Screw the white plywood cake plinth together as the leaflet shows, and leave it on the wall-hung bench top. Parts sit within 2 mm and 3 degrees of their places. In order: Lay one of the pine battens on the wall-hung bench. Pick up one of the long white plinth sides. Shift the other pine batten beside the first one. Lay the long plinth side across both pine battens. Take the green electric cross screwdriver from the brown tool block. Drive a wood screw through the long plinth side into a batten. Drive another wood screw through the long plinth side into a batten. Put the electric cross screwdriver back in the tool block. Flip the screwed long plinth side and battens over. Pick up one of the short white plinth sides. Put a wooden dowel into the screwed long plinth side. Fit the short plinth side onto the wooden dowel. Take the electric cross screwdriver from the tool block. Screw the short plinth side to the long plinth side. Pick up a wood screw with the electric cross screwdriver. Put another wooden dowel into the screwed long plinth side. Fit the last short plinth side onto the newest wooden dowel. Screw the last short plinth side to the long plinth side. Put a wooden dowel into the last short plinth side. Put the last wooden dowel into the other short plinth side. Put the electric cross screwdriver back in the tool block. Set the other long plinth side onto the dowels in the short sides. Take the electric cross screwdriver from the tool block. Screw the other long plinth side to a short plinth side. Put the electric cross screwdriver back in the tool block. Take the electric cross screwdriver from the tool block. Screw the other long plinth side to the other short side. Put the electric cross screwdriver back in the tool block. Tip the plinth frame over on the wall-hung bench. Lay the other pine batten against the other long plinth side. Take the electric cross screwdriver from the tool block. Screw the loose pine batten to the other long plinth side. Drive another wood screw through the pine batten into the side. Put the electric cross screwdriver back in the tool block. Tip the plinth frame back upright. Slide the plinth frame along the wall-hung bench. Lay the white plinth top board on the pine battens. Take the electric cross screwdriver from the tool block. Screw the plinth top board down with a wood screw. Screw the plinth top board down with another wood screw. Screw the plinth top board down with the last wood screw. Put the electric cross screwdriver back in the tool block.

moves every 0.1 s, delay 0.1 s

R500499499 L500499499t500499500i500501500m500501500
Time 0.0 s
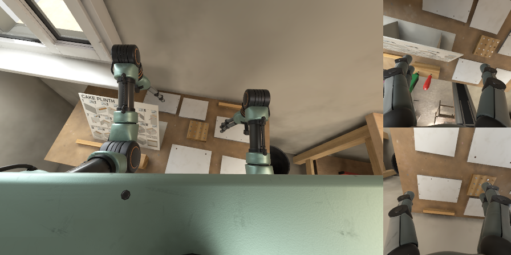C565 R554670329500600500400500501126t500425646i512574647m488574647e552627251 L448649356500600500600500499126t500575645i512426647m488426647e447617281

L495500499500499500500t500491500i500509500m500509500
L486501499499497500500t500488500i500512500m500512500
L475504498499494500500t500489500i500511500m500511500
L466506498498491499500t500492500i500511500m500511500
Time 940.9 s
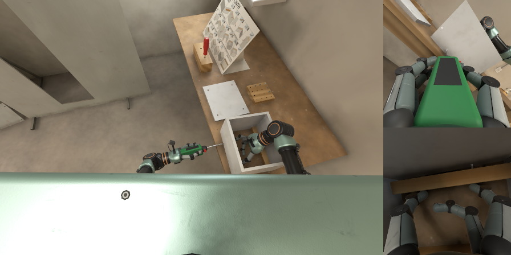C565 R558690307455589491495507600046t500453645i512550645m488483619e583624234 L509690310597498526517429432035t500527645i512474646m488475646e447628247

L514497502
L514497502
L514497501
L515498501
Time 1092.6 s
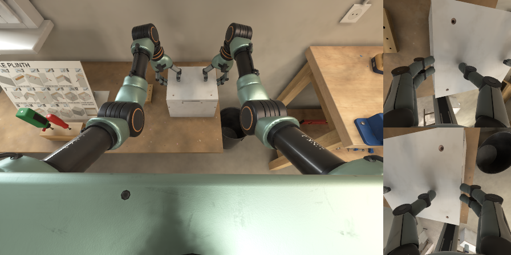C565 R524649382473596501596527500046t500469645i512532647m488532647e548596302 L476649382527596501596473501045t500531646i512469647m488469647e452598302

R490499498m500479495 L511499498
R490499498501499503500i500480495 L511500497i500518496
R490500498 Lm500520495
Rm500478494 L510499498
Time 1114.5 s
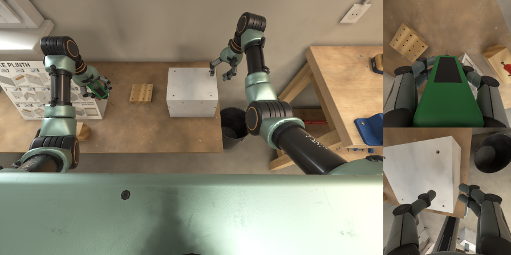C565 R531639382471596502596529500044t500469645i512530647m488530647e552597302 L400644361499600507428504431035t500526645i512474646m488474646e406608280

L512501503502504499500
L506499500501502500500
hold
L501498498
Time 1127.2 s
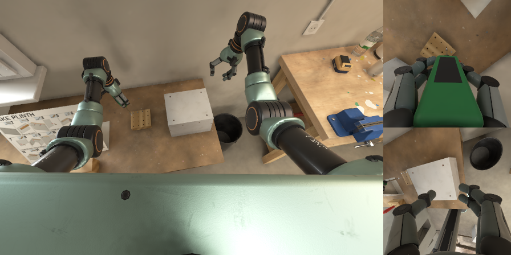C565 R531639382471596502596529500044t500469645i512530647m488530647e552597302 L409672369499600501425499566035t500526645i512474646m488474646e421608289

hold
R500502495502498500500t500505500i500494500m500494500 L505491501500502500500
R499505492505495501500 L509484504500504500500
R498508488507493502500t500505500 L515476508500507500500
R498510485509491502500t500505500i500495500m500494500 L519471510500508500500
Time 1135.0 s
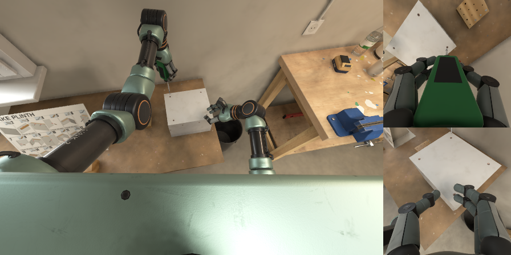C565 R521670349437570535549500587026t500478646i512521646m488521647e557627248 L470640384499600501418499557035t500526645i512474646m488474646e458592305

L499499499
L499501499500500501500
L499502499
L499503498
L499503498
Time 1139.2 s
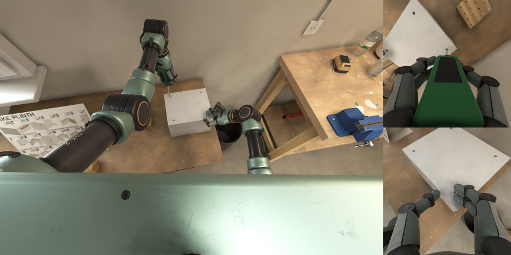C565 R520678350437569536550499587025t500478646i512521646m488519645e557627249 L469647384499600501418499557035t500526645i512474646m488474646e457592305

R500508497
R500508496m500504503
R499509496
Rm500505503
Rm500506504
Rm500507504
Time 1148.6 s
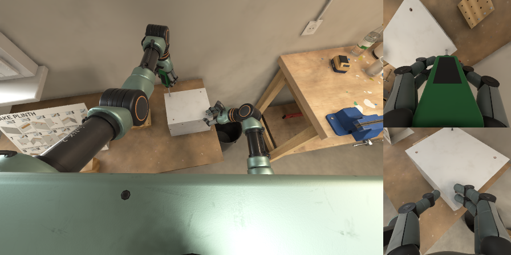C565 R520677351437569536549500587026t500478646i512521646m488522647e556627252 L469652387498600501416498555035t500526645i512473646m488474646e456590310

hold
R499502504
hold
hold
R499499503 L498518496500502500500
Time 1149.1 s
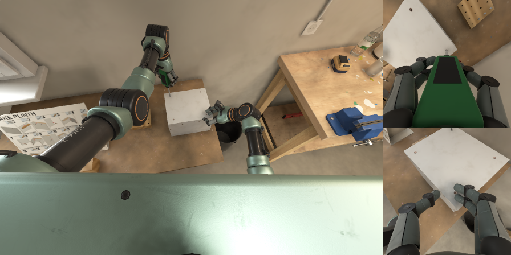C565 R520677352437569536549500587026t500478646i512521646m488522647e556627253 L469652387498600501416498555035t500526645i512473646m488474646e456590310

R499496503 L498510496
R499492503 L498496496
R499489501 L496481495500501500500
R500485498501500501500 L483471492503497499500
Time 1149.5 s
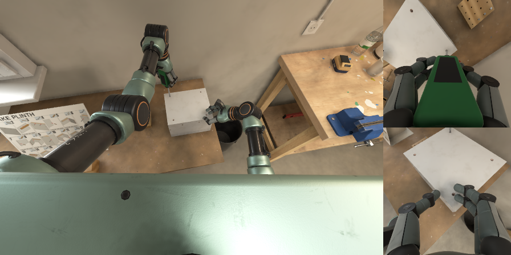C565 R520674350438570535549501587026t500478646i512521646m488522647e556627249 L468649383499600501417498555035t500526645i512474646m488474646e457594303

R502482496502500501500 L469471488506492497500
R504483496503500502500 L459478485508489496500
R505484498503500502500 L456483488508488496500
R506486501504500502500 L455486490508488496500
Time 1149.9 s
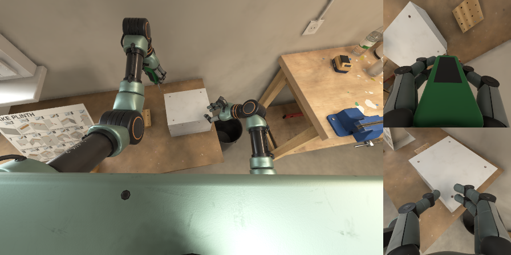C565 R521668350436567537550499587026t500478646i512521647m488522647e557627249 L455640380502599510410498544035t500526645i512474646m488474646e451602298

R508486503504500503500 L454487491508487496500
R508486501504500504500 L455487490508487496500
R509485499505500504500 L456486488507487495500
R508487498505500503500 L459487488507488496500
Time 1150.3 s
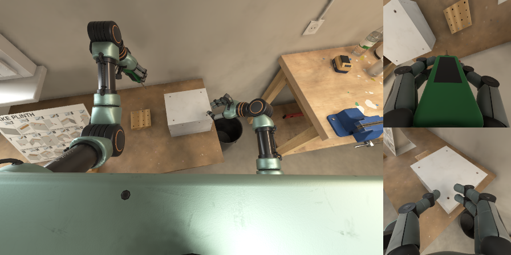C565 R525661351433561542550496587026t500478646i512521647m488522647e564627246 L434634376506597524403500524035t500526645i512474646m488474646e431611289

R507488499504500503500 L462488489507489497500
R505490500503500502500 L468490491506491497500
R505492501503500502500 L475491493504493497500
R504494500 L483494495503495498500
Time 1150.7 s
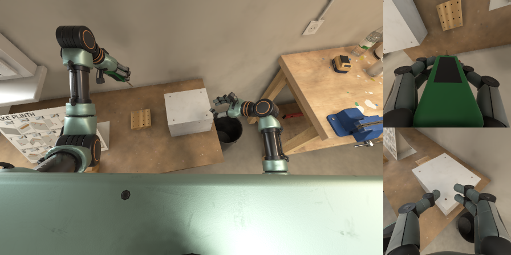C565 R527656352431557545550493586026t500478646i512521647m488522647e568627246 L420630373507594533401503510035t500526645i512474646m488474646e416611283

R504496500501500501500 L490496497502497499500
L495497497
L499497498500499500500
hold
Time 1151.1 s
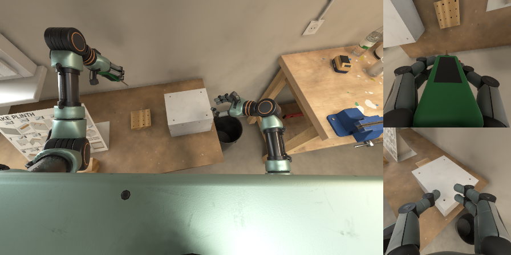C565 R528655352430556545550493586026t500478646i512521647m488522647e569627246 L417630372507593535400504508035t500526645i512474646m488474646e412611281

hold
hold
R500499498 L500498498
R501498497
R501498495 L501498498
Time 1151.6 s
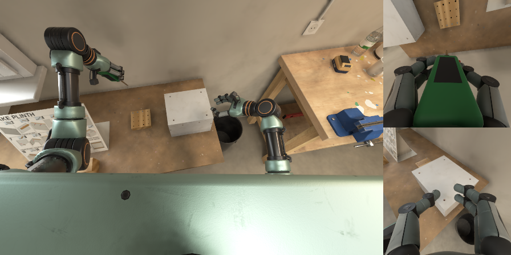C565 R528655352430556545550493586026t500478646i512521647m488522647e569627246 L417630372506594535400504507035t500526645i512474646m488474646e412611281

R502498495
hold
R501499498 L501498499
hold
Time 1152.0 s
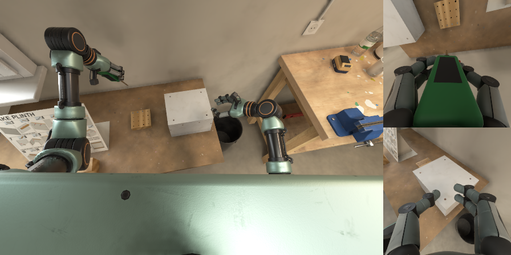C565 R528655351430556545550493586026t500478646i512521647m488522647e569627245 L417630372506594535400504507035t500526645i512474646m488474646e412611281

hold
B499501498
B496503491
B491508478
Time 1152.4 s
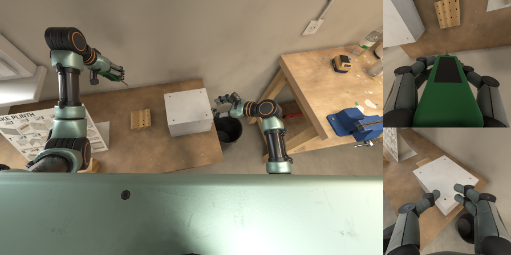C565 R528655350430556545550493586026t500478646i512521647m488522647e569627244 L417630372506594535400504507035t500526645i512474646m488474646e412611280

R500498497501500500500 B486514463
B481520450
B477524440
B474526433
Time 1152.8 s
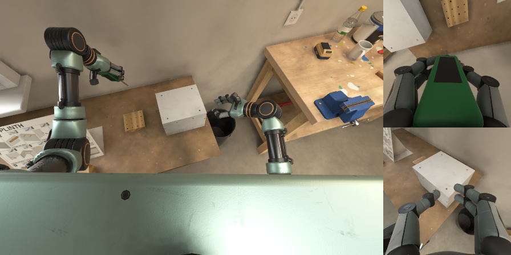C565 R528655350430556545550492586026t500478646i512521647m488522647e570627246 L417630372506594535400504507035t500526645i512474646m488474646e412611279

B473528427
B472529425
B473529427
B475527432
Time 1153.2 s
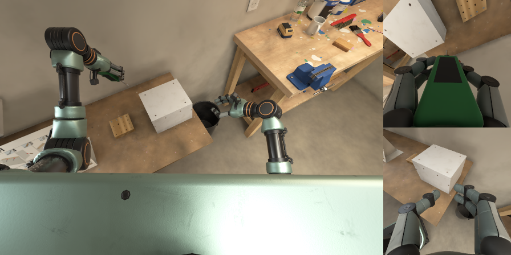C565 R528655351430556545550492586026t500478646i512521647m488522647e569627245 L417630373506594535400504507035t500526645i512474646m488474646e412611281

B477524438
B480520448
R501500500 B485515459
B490510474
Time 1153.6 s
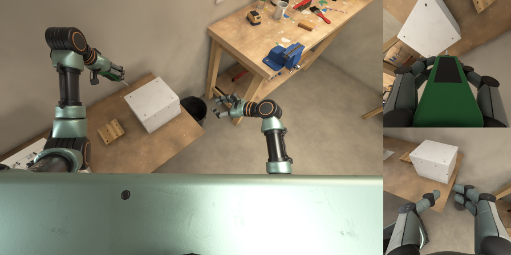C565 R528655351430556545550492586026t500478646i512521647m488522647e570627245 L417630373506593535400504507035t500526645i512474646m488474646e413611282

B495504488
hold
hold
hold
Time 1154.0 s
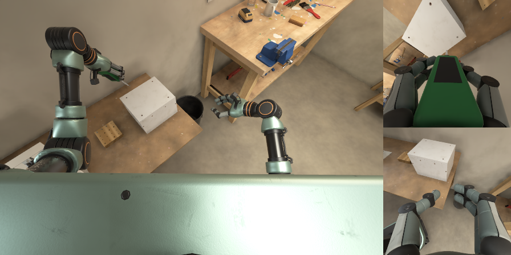C565 R528655351430556545550492586026t500478646i512521647m488522647e570627245 L417630373506594535400504507035t500526645i512474646m488474646e413611281

hold
hold
hold
hold
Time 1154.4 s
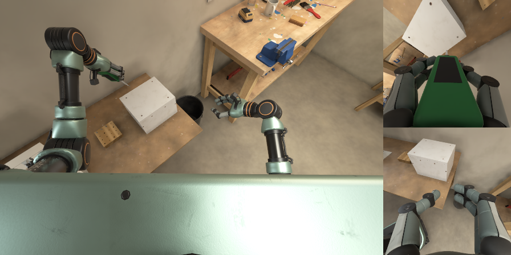C565 R528655351430556545550492586026t500478646i512521647m488522647e570627244 L417630372506593535400504507035t500526645i512474646m488474646e413611281

hold
hold
hold
L495503495499499500500
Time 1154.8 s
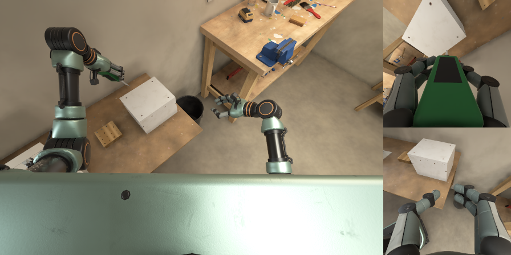C565 R528655351430556545550492586026t500478646i512521647m488522647e569627244 L417630372506594535400504507035t500526645i512474646m488474646e412611281

L487510492497498500500
L479517490495497500500
L474523488494495501500
L468528486493494501500
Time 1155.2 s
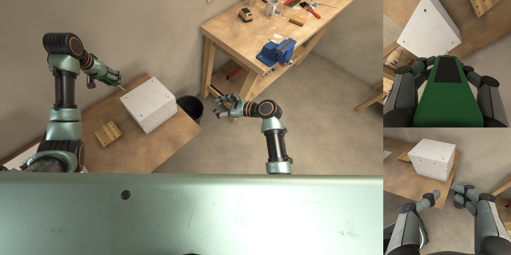C565 R528655351430556545550492586026t500478646i512521647m488522647e569627244 L410636370505595530400504503035t500526645i512474646m488474646e409611279

L465531485492494501500
L463533484492494501500
L464533483492494501500
L463532484492494501500
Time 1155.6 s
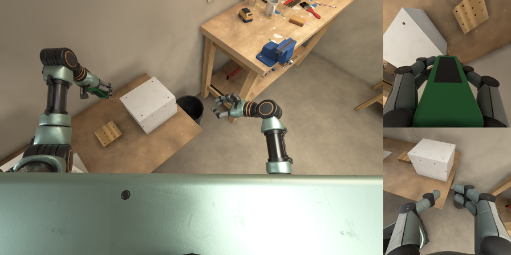C565 R528655351430556545550492586026t500478646i512521647m488522647e570627244 L396650363502598519400503494035t500526645i512474646m488474646e403609275

L463532484491493501500
L467529485492494501500
L470527486493495501500
L475522488495496501500
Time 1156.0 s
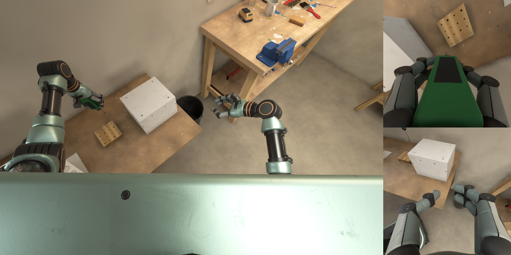C565 R528655351430556545550492586026t500478646i512521647m488522647e570627244 L379666356500600505401501484035t500526645i512474646m488474646e399606276

L481516491496496501500
L487510493497497501500
L492506495
L497501497499500501500
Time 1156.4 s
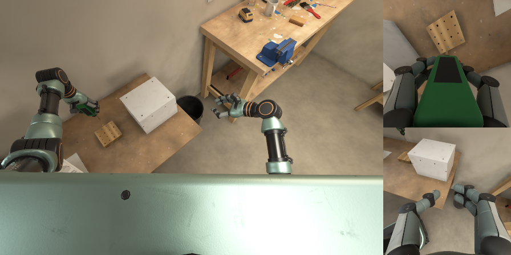C565 R528655351430556545550492586026t500478646i512521647m488522647e570627244 L372672354500600501402500480035t500526645i512474646m488474646e399605278

hold
hold
hold
hold
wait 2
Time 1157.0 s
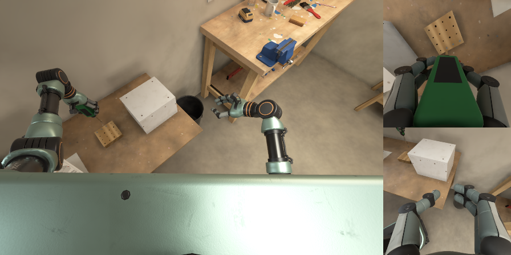C565 R528655351430556545550492586026t500478646i512521647m488522647e570627244 L372673353499600500402499480035t500526645i512474646m488474646e399604279

L501497499
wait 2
L501501499
L501505499
L502509499
L501511499
L501511499
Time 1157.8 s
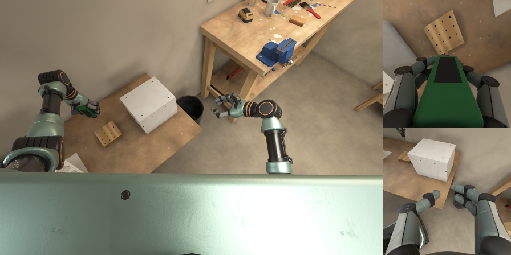C565 R528655351430556545550492586026t500478646i512521647m488522647e570627244 L372676354499600500402499480035t500526645i512474646m488474646e400604280

L501509499
L501506499
L501503499
hold
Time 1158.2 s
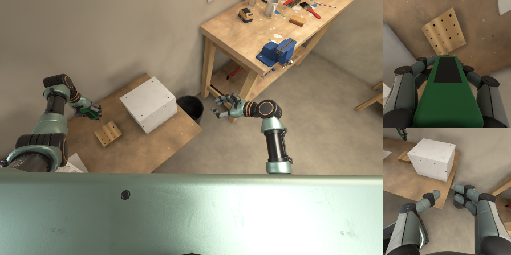C565 R528655351430556545550492586026t500478646i512521647m488522647e570627244 L372681354499600500402499480035t500526645i512474646m488474646e401604281

hold
hold
L501498498
L501499498
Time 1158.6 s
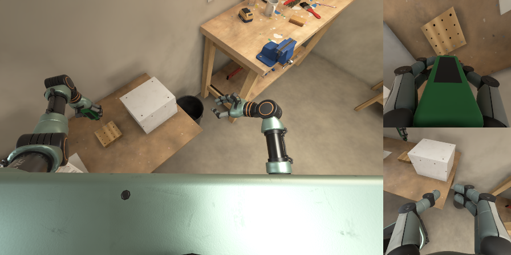C565 R528655351430556545550492586026t500478646i512521647m488522647e570627244 L372682354499600500402499480035t500526645i512474646m488474646e401604282

L501500499
L501500499
L501499499501504500500
L501499498501511500500
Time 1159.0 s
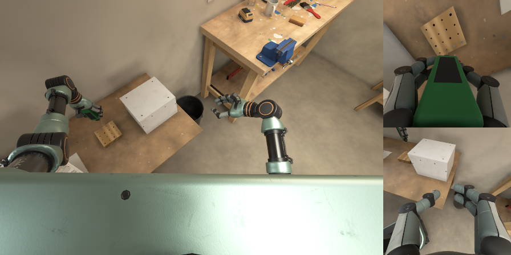C565 R528655351430556545550492586026t500478646i512521647m488522647e570627244 L372682354499600500402499481035t500526645i512474646m488474646e402604282

L501500498500517500500
L500500499500519500500
L500499499500519500500
L500499499500520500500
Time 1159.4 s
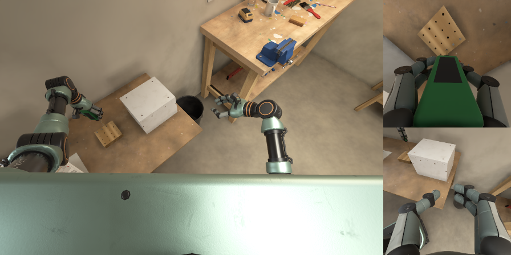C565 R528655351430556545550492586026t500478646i512521647m488522647e570627244 L371683354499600500400499509035t500526645i512474646m488474646e401604282

L501498499500519500500
L501499498500519500500
L501499498500519500500
L500499499500520500500
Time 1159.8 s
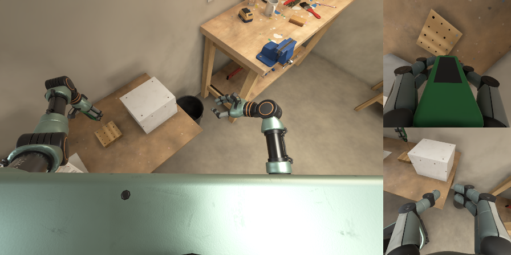C565 R528655351430556545550492586026t500478646i512521647m488522647e570627244 L371683354499600500406499533035t500526645i512474646m488474646e401604282

L500499499500519500500
L500499499501519500500
L501499499501519500500
L501499499500519500500
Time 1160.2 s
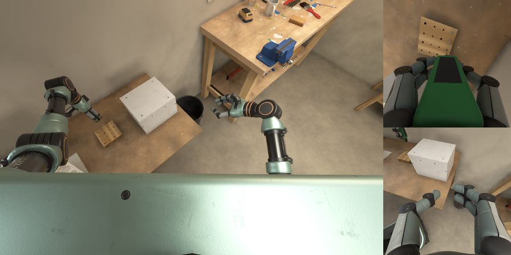C565 R528655351430556545550492586026t500478646i512521647m488522647e569627244 L371683354500600501419499559035t500526645i512474646m488474646e401604282

L501499499500519501500
L500499499500519500500
L500500499500515500500
hold
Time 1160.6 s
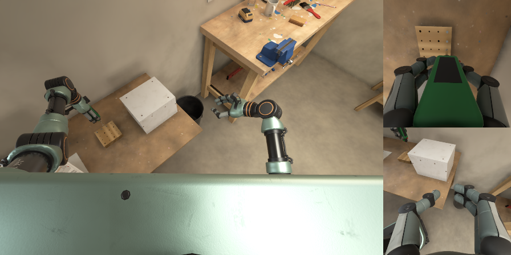C565 R528655351430556545550492586026t500478646i512521647m488522647e569627245 L371683354500600501440499580035t500526645i512474646m488474646e401604282

hold
hold
hold
hold
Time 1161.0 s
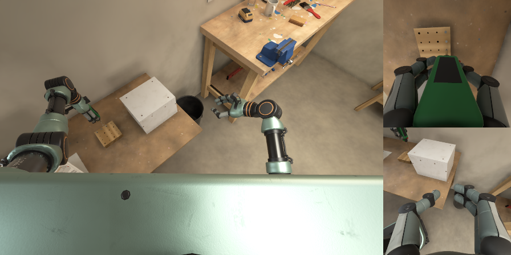C565 R528655351430556545550492586026t500478646i512521647m488522647e569627245 L371683354500600501441499581035t500526645i512474646m488474646e401604282

hold
hold
hold
hold
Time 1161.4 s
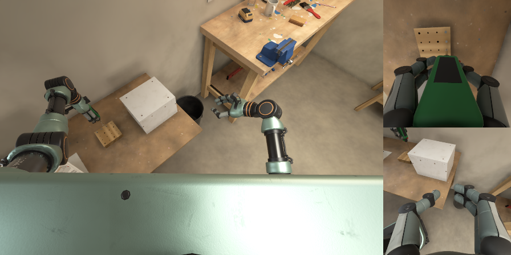C565 R528655351430556545550492586026t500478646i512521647m488522647e569627245 L371683354500600501441499581035t500526645i512474646m488474646e401604282

hold
hold
hold
L501496499
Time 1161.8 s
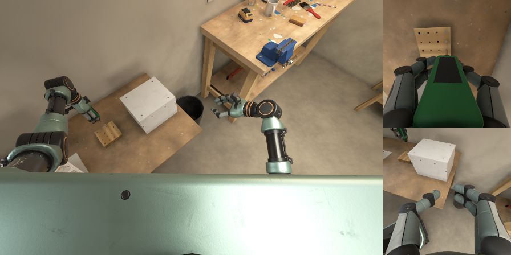C565 R528655351430556545550492586026t500478646i512521647m488522647e569627245 L371683354500600501441499581035t500526645i512474646m488474646e401604282

L501493499
L500487499
L500482498
L501480498
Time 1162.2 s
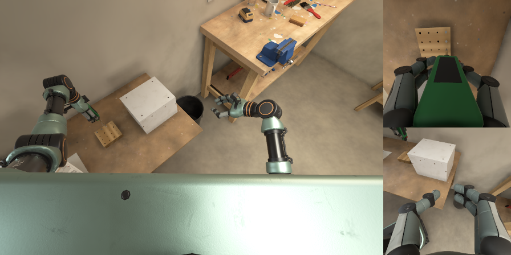C565 R528655351430556545550492586026t500478646i512521647m488522647e570627244 L371680354499600501441499581035t500526645i512474646m488474646e401604281

L502482498
L501484499
L500486499
L500489499
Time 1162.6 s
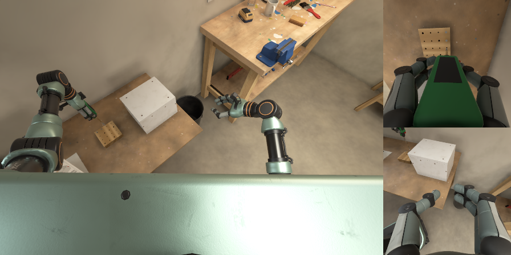C565 R528655351430556545550492586026t500478646i512521647m488522647e570627244 L371674354499600501441499581035t500526645i512474646m488474646e399604279

L501493499
hold
hold
hold
L505493506502499501500
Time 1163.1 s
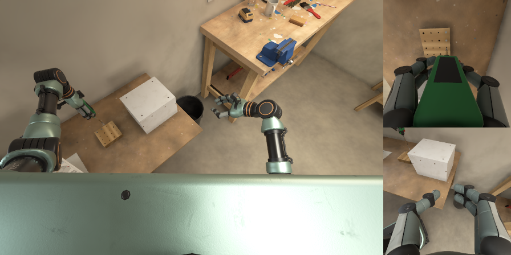C565 R528655351430556545550492586026t500478646i512521647m488522647e570627244 L371672354500600501441499581035t500526645i512474646m488474646e398604278

L509488514504498502500
L514482523506497502500
L517479528507496502500
L522474533508495502500
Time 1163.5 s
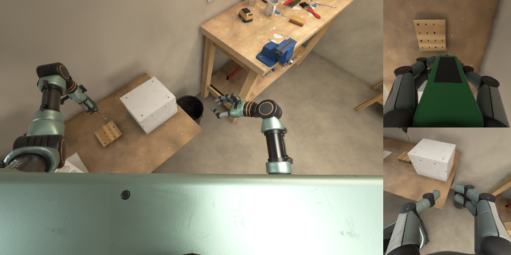C565 R528655351430556545550492586026t500478646i512521647m488522647e570627244 L375667361497600507438493578035t500526645i512474646m488474646e400604280

L527471535508493502500
L530468536508492501500
L532467533508492499500
L535468529507492498500
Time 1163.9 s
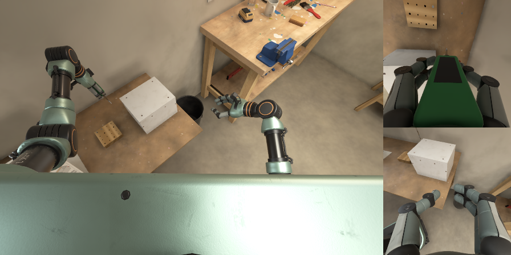C565 R528655351430556545550492586026t500478646i512521647m488522647e570627244 L386656377494598518431483570035t500526645i512474646m488474646e406603287

L537469526506491496500
L542469524504490495500
L544470521503489494500
L547473517501489493500
